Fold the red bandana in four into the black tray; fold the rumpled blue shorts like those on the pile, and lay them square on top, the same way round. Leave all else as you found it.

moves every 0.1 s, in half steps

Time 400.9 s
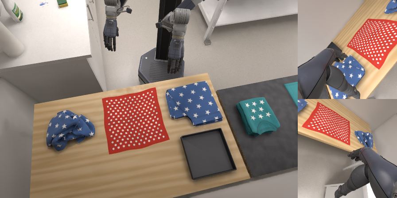C567 R452716443500600500486500401096t515488623i521606624m504606625r487607622l472604602e445720523 L534700395500600500514500599096t515512623i521394624m504394625r487393622l472396602e538703474

R502498501 L503498502
B503498503
B511493510
R502500501 L500500500 B522487520
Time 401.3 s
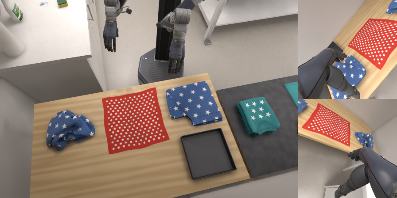C567 R452716440500600500488500401096t515488623i521606624m504606625r487607622l472604602e444720520 L535700393500600500512500599096t515512623i521394624m504394625r487393622l472396602e537703472

B533482530
B542477538
B549473543
B553471547
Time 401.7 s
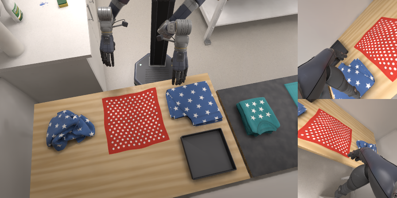C567 R450716415500600500498500400096t515488623i521606624m504606625r487607622l472604602e434720493 L537700377500600500501500600096t515512623i521394624m504394625r487393622l472396602e532703456

L502500501 B555470549
B554470550
B551472547
B546475542
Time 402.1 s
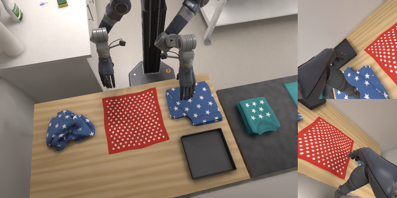C567 R453717377500600500515500401096t515488623i521606624m504606625r487607622l472604602e425720455 L545700353500600500485500599096t515512623i521394624m504394625r487393622l472396602e527703433

B539479535
B530483528
B520488519
B509494509
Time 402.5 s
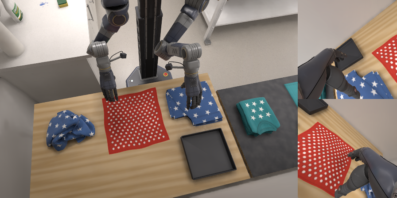C567 R457717359500600501522501403096t515488623i521606624m504606625r487607622l472604602e422720433 L550701343500600501477499597096t515512623i521394624m504394625r487393622l472396602e526703419

hold
hold
hold
hold
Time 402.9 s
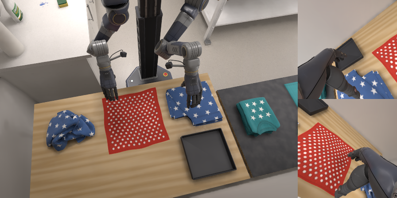C567 R457716361500600500522500403096t515488623i521606624m504606625r487607622l472604602e422720432 L550700344500600500478500597096t515512623i521394624m504394625r487393622l472396602e526703419

hold
hold
hold
hold
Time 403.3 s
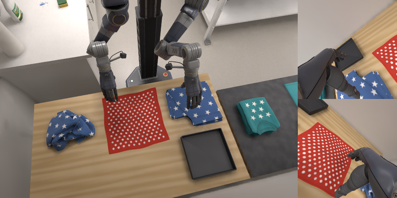C567 R457716360500600500522500403096t515488623i521606624m504606625r487607622l472604602e422720432 L550700343500600500477500597096t515512623i521394624m504394625r487393622l472396602e526703419

B501498500
B504489500
B510476500
B516463501
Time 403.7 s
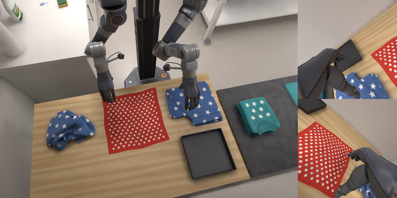C567 R452716357499600500522500403096t515488623i521606624m504606625r487607622l472604602e418720429 L546700340499600500477500597096t515512623i521394624m504394625r487393622l472396602e522703416

B520454501
R491504495 B521449500
B521450500
B519456500
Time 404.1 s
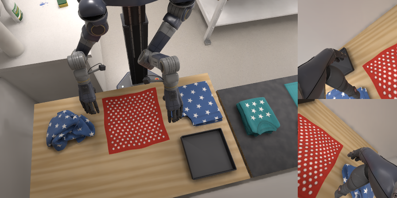C567 R431717341500600500523500403096t515488623i521606624m504606625r487607622l472604602e399720415 L525700324500600500477500597096t515512623i521394624m504394625r487393622l472396602e503703402

B515466500
B509478500
hold
hold
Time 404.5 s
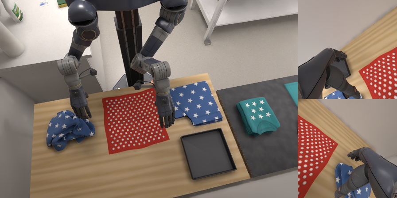C567 R424717336500600500523500403096t515488623i521606624m504606625r487607622l472604602e390720408 L518700320500600500477500597096t515512623i521394624m504394625r487393622l472396602e494703395

hold
hold
hold
hold
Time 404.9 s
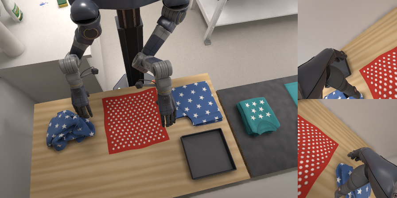C567 R425716337500600500523500403096t515488623i521606624m504606625r487607622l472604602e390720409 L519700320500600500477500597096t515512623i521394624m504394625r487393622l472396602e495703396

hold
hold
hold
hold
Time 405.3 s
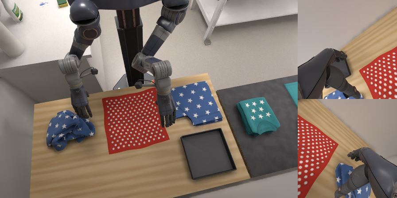C567 R425716337500600500523500403096t515488623i521606624m504606625r487607622l472604602e390720408 L519700320500600500477500597096t515512623i521394624m504394625r487393622l472396602e494703396

R505500496500496500500t500505501i500496501m500495500r500495500l500497502 L492502507500504500500t500495501i500504501m500505500r500505500l500503502
R508504486500492500500t500512501i500488501m500488500r500488500l500491505 L479506513500508500500t500489501i500512501m500512500r500512500l500509505
R514506476500486500500t500512501i500487501m500488500r500488500 L467510523500514500500t500488501i500513501m500512500r500512500
R521508466500482500500t500512500i500489500m500488500r500488500l501491504 L457514531500520500500t500487500i500511500m500512500r500512500l501509504
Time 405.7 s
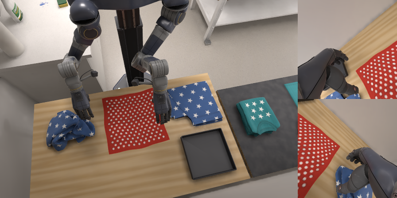C567 R427718332500600501530501405078t515500624i521592626m504594625r488594622l472596607e389719406 L513702323500600500485500599078t515500624i521408626m504406625r488406622l472404607e494705398

R526512457498476499500t500512500i500489500m500488500r500488500l501490503 L443522539500526500500t500488500i500511500m500512500r500512500l501510503
R529516452497472501500t500512500i500489500m500488500r500488500l500489502 L434526543500530500500t500488500i500511500m500512500r500512500l500511502
R528520449499470502500t500512500i500489500m500488500r500488500l500488501 L432528544500532500500t500488500i500511500m500512500r500512500l500512501
R528522449500470500500t500501500i500500499m500499500r500495500l500495500 L433530542499532502500t500499500i500500499m500501500r500505500l500505500
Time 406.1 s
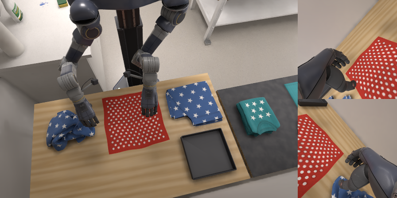C567 R433722321499600501550501413050t515515624i521579626m504579625r488579622l472581609e388715398 L498708332501600500508500600049t515485625i521421626m504421625r488421622l472419609e493712408

R529522452498470499500t501510499i500495499m500497499r500495500l500495500 L434534541499532502500t500490499i500505499m500502499r500505500l500505500
R528522454498470499500t500501500i500496500m500496500l500498500e495480463 L434534541502534501500t500499500i500504500m500504500l500502500
R527524456498470499500t500503500r500497500l500497500e496480461 L434536541502534501500t500497500m500505500r500503500l500503500
R525524459498472499500t500501500i500499500m500500501 L436538540500532500500t500499500i500503500m500504500r500502500
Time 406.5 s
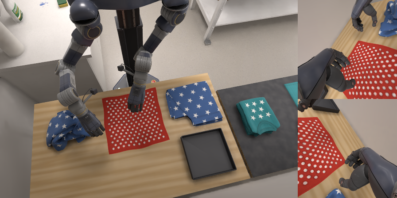C567 R439727311500600501568500427043t515518624i521576625m504576625r488575622l472578609e387711389 L483716341500600500533500594043t515482624i521424625m504424625r488424622l472422609e495718418

R526526462498472499500t501518497i500492499m500497499 L437538538500532500500t501485497i500507499e511520538
R525526464498470499500t500501500i500499500m500498500 L438538536499532502500t500499500i500501500e513516535
R524526465497470501500t500508498i500495499m500495499 L440540537501532503500t500492499i500505500m500504500e516516529
R523528467499470502500t499492501i500503500m500500501 L441542536502532501500t499506501i500497500m500501500
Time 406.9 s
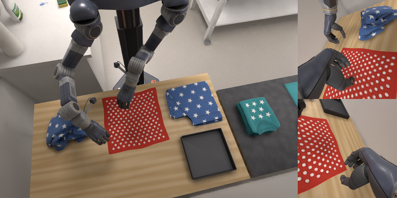C567 R444734302500600500583500444030t516526623i521571625m504573625r488575622l472577609e389708381 L470725348500600500555500584031t515474623i521429625m504427625r488425622l472423609e499722425

R524530470500470500500m500501500 L442544534500532500500i500498500
R524532470498472499500i500503501 L443546532499532502500m500498500
R521534471498472499500 L446548531499532502500
R520536472500470500500 L446550531500532500500
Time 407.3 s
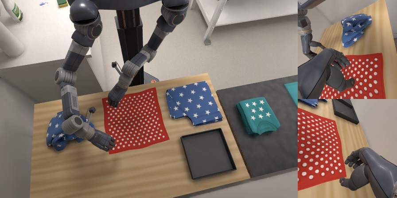C567 R449741295500600500593500464040t515520624i521574625m504574625r488575622l472577609e394704372 L457736355500600500574500568039t515480624i521427625m504426625r488425622l472423609e503725430

R519538474500470500500 L447552530500534500500
R520540477500472500500 L449554529499534502500
R520540477497472501500 L449556529499532502500
R519540479497472501500 L452558528500530500500
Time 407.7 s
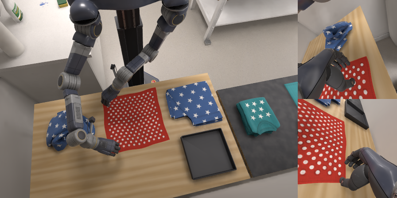C567 R453750289500600500599500486040t515520624i521574625m504574625r488575622l472577609e401701363 L445748361500600500588500547039t515480624i521427625m504426625r488425622l472423609e506727431

R516536484498474499500 L459552523500528500500e495498502
R511532488500478500500 L467542518499524502500
R508524491499484502500 L473530515499518502500
R506514497499490502500 L485520510502510501500
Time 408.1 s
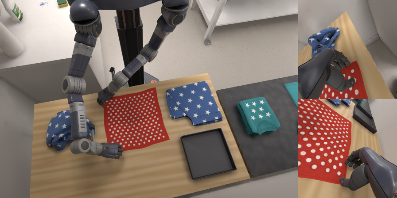C567 R455757286500600500600500500040t515520624i521574625m504574625r488575622l472577609e410697356 L438757364500600500595500532039t515480624i521427625m504426625r488425622l472423609e505726431

R504504500 L494508506500504500500
R503500504 L498502503499502502500
R501498503498500499500
L503498502500500500500
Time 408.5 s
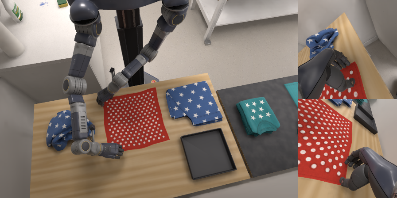C567 R456758286500600500600500502040t515520624i521574625m504574625r488575622l472577609e411696355 L437758364500600500595500531039t515480624i521427625m504426625r488425622l472423609e505726431

R501498503 L503498502
R501500503 L502500501
R501506503 L501506503
R503514504 L501512503
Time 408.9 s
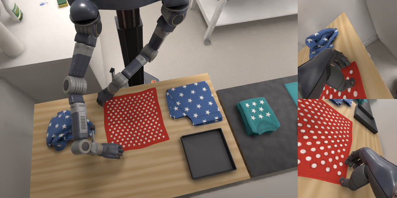C567 R455758286500600500600500502040t515520624i521574625m504574625r488575622l472577609e412696355 L437758364500600500595500531039t515480624i521427625m504426625r488425622l472423609e505726431

R503516504 L501516503
R501516503 L502512501
R501512503
R501510503 L501500503
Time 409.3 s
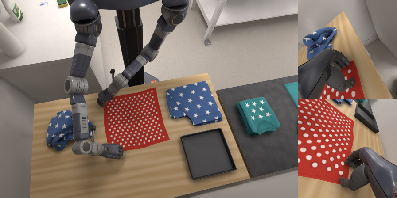C567 R456761286500600499600500502040t515519624i521574625m504574625r488575622l472577609e413697355 L437761364500600500595500531039t515480624i521427625m504426625r488425622l472423609e506727431

L502502501
R501508503 L502504501
R500506504t500501500 L501506498
L502506501
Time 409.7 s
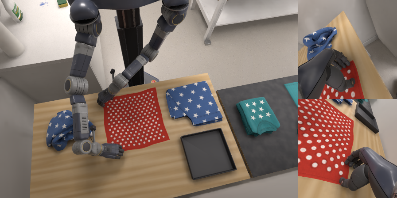C567 R456761286500600499600500502040t515519624i521574625m504574625r488575622l472577609e413697355 L437761364500600500595500531039t515481624i521427625m504426625r488425622l472423609e506727431

Ri500501500 Li500499501
R501504503 Lm500500501
Li500498501
hold
Rt500502500
Rt500502501 Li500497500
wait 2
Rt500502500 Li500497500m499499500
hold
Rt500507499i500496500m500496500r500495500l500497500 Lt500496500i500503500m500504500r500504500l500503500
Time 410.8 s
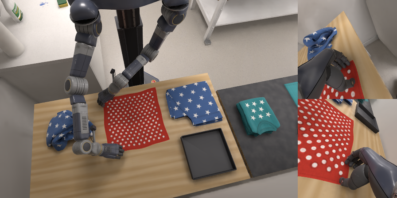C567 R456761286500600499600500502040t515519625i521574625m504574625r488575622l472577609e413697355 L437761364499600500595501531039t515480624i521426625m504426625r488425622l472423609e506727431

Ri500495500l500496500 Li500504500r500505500l500504500
Ri500495500m500495500r500495500l500496500 Lt500496500i500504500m500505500r500505500l500504500
R500504504t500505500i500495500m500496500r500495500l500496500 Lt500496500i500504500m500505500r500505500l500504500
Ri500495500m500496500r500495500l500495500 L503504502t500496500i500504500m500505500r500505500l500505500
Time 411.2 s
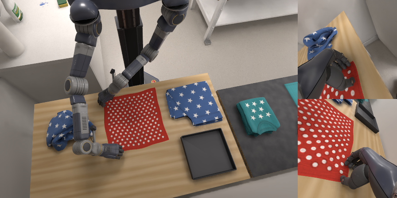C567 R456761286500600499600500502031t515524624i521570625m504569625r488569622l472573609e413697355 L437761364499600500595501531032t515478624i521430625m504431625r488431622l472427609e506727431

Rt500504500i500495500m500495500r500495500l500495500 Lt500496500i500504500m500505500r500505500l500505500
Rt500505500i500495500m500496500r500495500l500495500 Lt500496500i500504500m500505500r500505500l500505500
Rt500505500i500495500m500495500r500495500l500494500 L501506503t500496500i500504500m500505500r500505500l500506500
Rt500505500i500494500m500495500r500494500l500494500 Lt500495500i500504500m500505500r500505500l500506500
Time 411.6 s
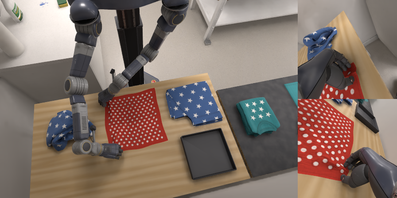C567 R456761286500600499600500502020t515528625i521563626m504563625r488562622l472565610e413697355 L437761364500600500595500531023t515474624i521435625m504437625r488438622l472435609e506727431

R501504503t500506500i500494500m500495500r500494500l500494500 Lt500495500i500504500m500505500r500505500l500506500
Rt500506500i500494500m500495500r500494500l500494500 Lt500494500i500504500m500505500r500505500l500506500
Rt500507499i500494499m500495500r500494500l500494500 L503506502t500494500i500504500m500505500r500505500l500506500
Rt500507499i500494499m500495500r500494500l501494500 Lt501494500i501504500m500506500r500506500l501506500
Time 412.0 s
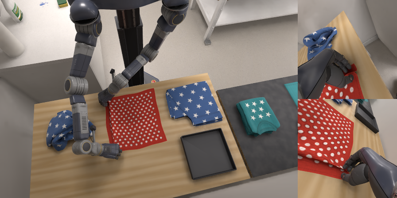C567 R456761286500600499600500502010t515532625i521557626m504557625r488555622l472558610e413697355 L437761364500600500595500531014t514470625i520440625m504442625r488444622l472442610e505727431

Rt499506499i500495500m500495500r500494500l501494500 Lt501494500i501504500m500505500r500506500l501506500
Rt499505500i500496500m500496500r500495499l500494500 Lt500493499i500504500m500506499r500506500l500506500
Rt499505500i500495499m500496500 L501506503t500492499i500505500m500506500r500505500
Rt500506500i500495499m500496501r500498500 Lt500492499i500505500m500505500
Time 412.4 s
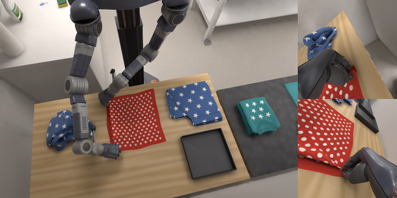C567 R456761286500600499600500502000t515537625i521552626m504551625r487548621l472550610e413697355 L438761364500600500595500531003t515465625i521445625m504449626r487452622l472450610e505727431

Rt500501499m500496500 Lt500492500i500505500m500504500
Rt501519493i499490496m500496498 Lt501496499i500506499m500501499
Rt503534484i498482492m501492495 Lt501493498i500505499m501503499
Rt506545475i497476488m501490494 L503506502t502477492i499511496m501507497
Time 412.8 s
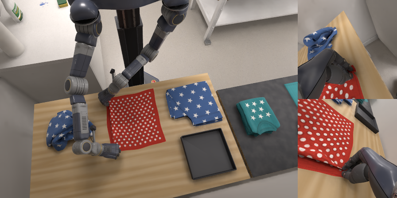C567 R456761286500600499600500502000t516538625i521551626m504549625r487547622l472549610e413697355 L437761364500600500595500531001t514465626i522448626m504450626r487453622l472450610e505727431

Lt504463484i497518492m501511495
Ri498474487m500489494 Lt507454474i497523488m501514492
R500504504502500501500 L501506503
Lt507457475i496523488
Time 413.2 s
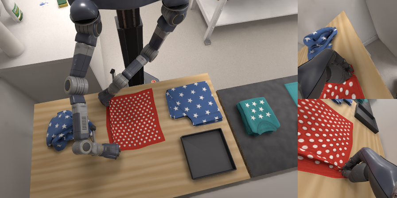C567 R456761286500600500600500502000t517540625i521552626m506549625r487547622l472549610e413697355 L437761364500600500595500531000t514459624i521450626m504451626r488453622l472450610e505727431

Lm501514492
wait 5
R500506504
hold
hold
hold
L503508504
hold
L503506504
hold
R498504503
hold
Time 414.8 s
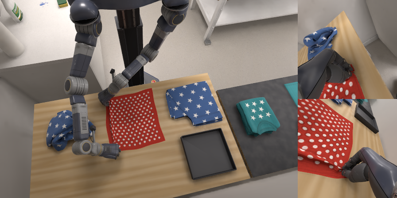C567 R456761286500600500600500502000t517540625i521552626m506548625r487547622l472549610e413697355 L437761364500600500595500531000t514458624i521449626m504451626r488453622l472450610e506727431

hold
R500498504 L503500504
R503490504 L504492505
R504480505 L506480506
R507466504t504542475 L509468505
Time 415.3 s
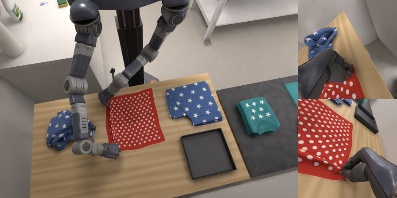C567 R456759286500600500600500502000t517540625i521552626m506547625r487547622l472549610e412697355 L438759364500600500595500531000t514457624i522448626m504450626r488453622l472450610e506727431

R512458507 L512460507t507460476
R518454508 L518456508
R523454508 L523456508
R527456508 L527458508
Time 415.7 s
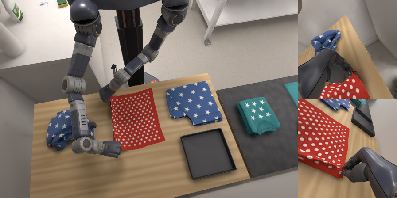C567 R459750287500600500600500502000t517541625i521552626m506547625r487547622l472549610e410696356 L441750366500600500595500531000t514457624i522448626m504450627r488453622l472450610e506727431

R531462510 L534462510
R537466512 L537466512
R542470512 L540470511
R543472513e507490492 L542474512
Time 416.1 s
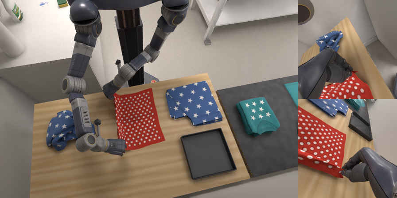C567 R467742289500600500600500502000t517541625i521552626m506547625r487547622l472549610e411695355 L449742367500600500595500531000t514457624i522448626m504450627r488453622l472450610e508728431

R545478514 L545480514
R545482514 L547484515
R548486516 L548486513
R548488516 L548488513e511504509
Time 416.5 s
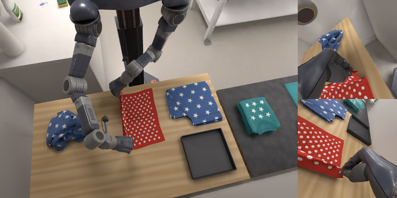C567 R477738292500600500600500502000t517541625i521552626m506547625r487547622l472549610e413694354 L459738370500600500595500531000t515457624i522448626m504450627r488453622l472450610e512729433

R541492514 L543492513
R535494511 L534494512
R527496508 L525498509
R519496506 L517498507
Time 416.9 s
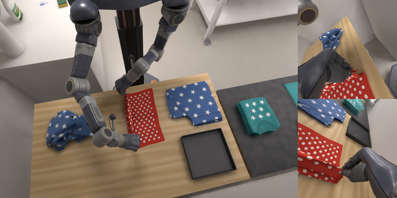C567 R485737294500600500600500502000t517541625i521552626m506547625r487547622l472549610e416695353 L467737372500600500595500531000t515457624i522448626m504450627r488453622l472450610e515730435

R509498505
L503500502
hold
hold
